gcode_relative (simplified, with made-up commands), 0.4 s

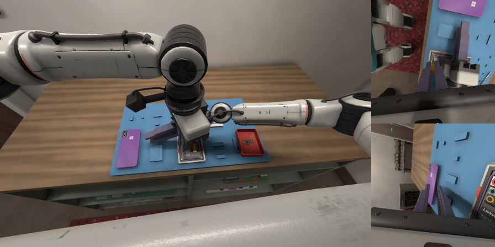R 408 79 54, 5 90 -44, -2 -44 -90, 20. L 329 -32 131, 0 0 -100, 96 28 0, 10. Base. Head -8 54. Camera 142 -10 494, 58 -8 -81, -13 -99 0

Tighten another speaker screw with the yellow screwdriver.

T2 G91 G1 X-0.1 Y-0.1 Z6.0 A0.0 B-0.1 C2.3 S0.0
